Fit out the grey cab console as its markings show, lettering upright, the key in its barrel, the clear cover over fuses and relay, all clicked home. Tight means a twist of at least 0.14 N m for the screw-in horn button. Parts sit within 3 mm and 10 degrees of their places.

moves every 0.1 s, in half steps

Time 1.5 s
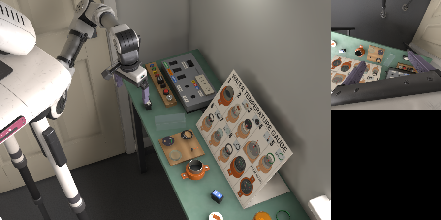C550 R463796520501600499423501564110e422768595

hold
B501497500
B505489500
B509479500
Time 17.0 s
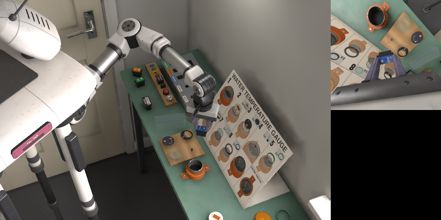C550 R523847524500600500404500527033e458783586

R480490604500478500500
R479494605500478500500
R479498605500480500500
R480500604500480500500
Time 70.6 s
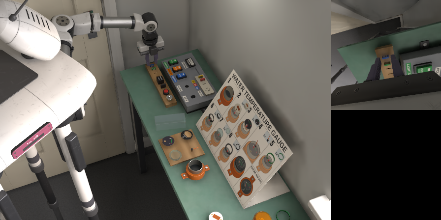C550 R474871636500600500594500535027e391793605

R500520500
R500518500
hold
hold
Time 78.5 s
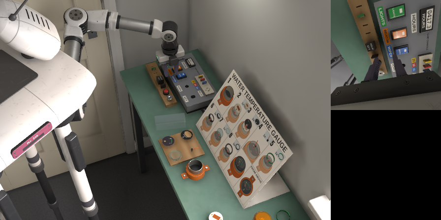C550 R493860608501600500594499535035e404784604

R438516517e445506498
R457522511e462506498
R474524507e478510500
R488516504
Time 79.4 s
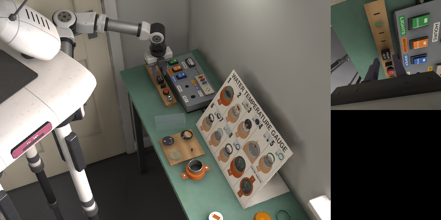C550 R483865611501600500594499535035e394786604

R503534499
R502534501
R499528502
R499520502
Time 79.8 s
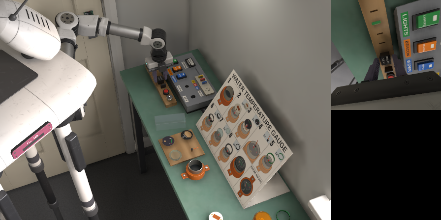C550 R483872611500600501594499535035e396789605

R500510500
hold
hold
R500500500500500500465
hold
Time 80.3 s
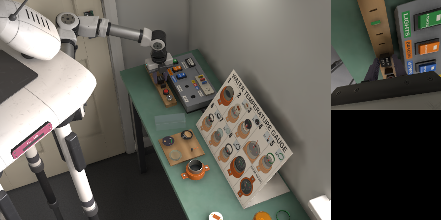C550 R483873611500600501594499535035e396790605

hold
hold
hold
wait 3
R501478498
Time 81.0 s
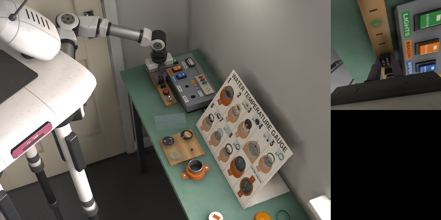C550 R483873611500600501594499535025e396790605

R505458498
R523444490
R546444481
R566452472
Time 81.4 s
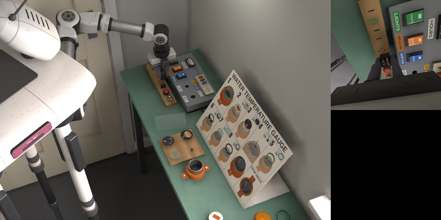C550 R488863608500600501594499535025e399785604

R581462467
R590474461
R592482460
R592488460
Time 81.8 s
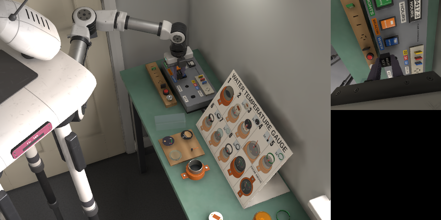C550 R504857602500600500594500535025e417783603

R592490460
R590494461
R582496465
R571502471
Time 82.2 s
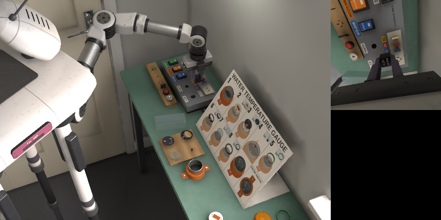C550 R525855593500600500594500535025e435785599

R559510475
R541518483
R523522490
R508516495
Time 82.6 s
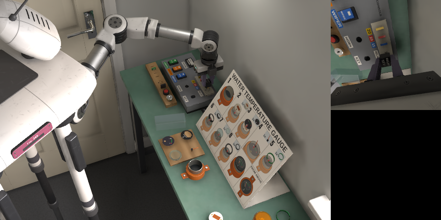C550 R534858589500600500594500535025e444788596

hold
R499500502
R499500502
hold
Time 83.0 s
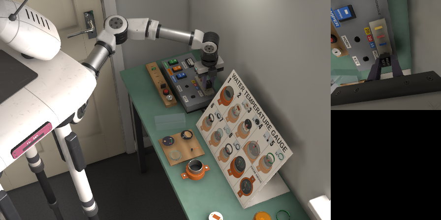C550 R534859589500600500594499535025e444788596

hold
R500504500500498500500
R500508500
R500510500
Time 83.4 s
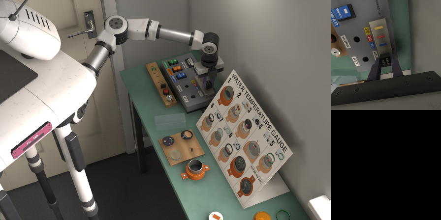C550 R534861589500600500593499536025e444789596

R500508500498500499500
R500508500
R502508501
hold
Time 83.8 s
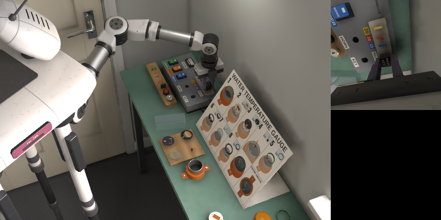C550 R534862589501600500593499536025e444790596

hold
R500510500
R500516500
R500522500
R500526500
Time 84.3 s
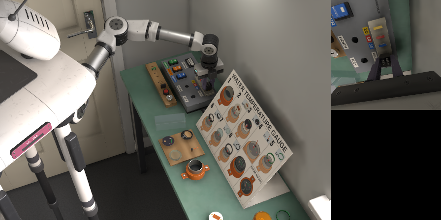C550 R534863589501600500593499536025e444790596

R500530500
R500536500
R500540500
R500544500
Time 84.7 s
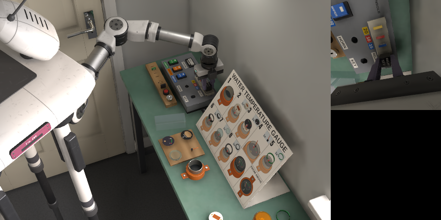C550 R534863589501600500593499536025e445791596

R500546500
hold
hold
R500520500
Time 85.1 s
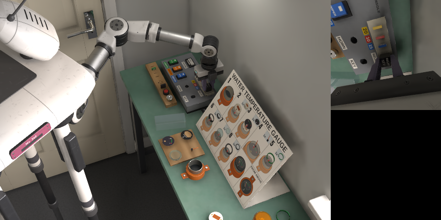C550 R534864589501600500593499536025e445791596

R500506500499500502511
R500502500
hold
hold
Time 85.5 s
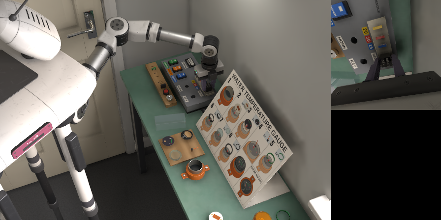C550 R534864589500600500593500536036e445791596

R500500500
hold
hold
R498476499
R490456498
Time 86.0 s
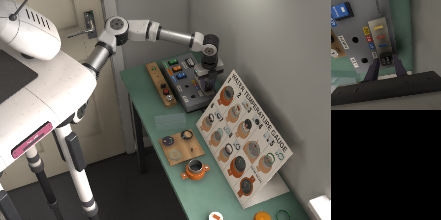C550 R534861589500600500593500536036e445790596

R459460495e458478514
R426480493
R403500491
R395512488500502500500
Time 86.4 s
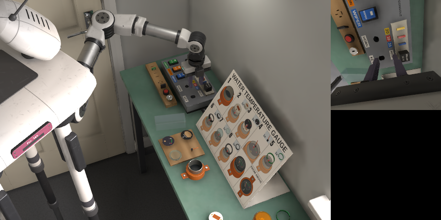C550 R518858587501600500593499536036e432785600

R394518485
R398518487
R413522488
R429524490
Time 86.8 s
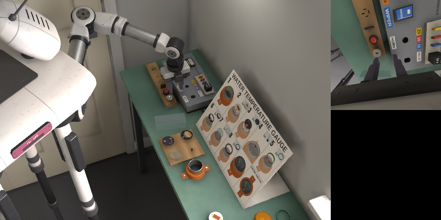C550 R499862584501600501594499535036e413782603

R453528495
R471528497
R488520498
R496508499
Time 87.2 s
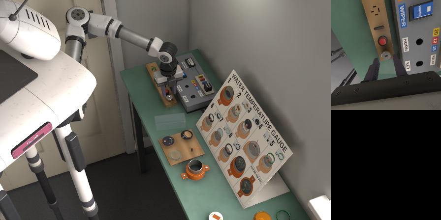C550 R493866584501600501594499535036e408783604

hold
hold
R502516501
R502530501
R503534499
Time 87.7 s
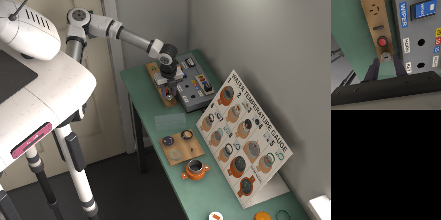C550 R493869584501600500594499535036e409785604

R500526500
R500514500
hold
hold
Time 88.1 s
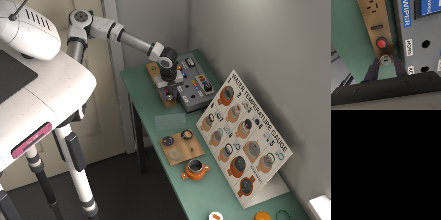C550 R494873584501600500594499535036e409787605

R500500500500502500464
hold
hold
hold
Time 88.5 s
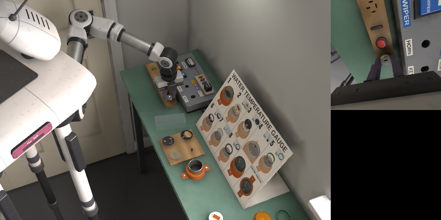C550 R494873584501600500594499534026e409787605

hold
hold
R500478500
R504454500
R522438498500498500500
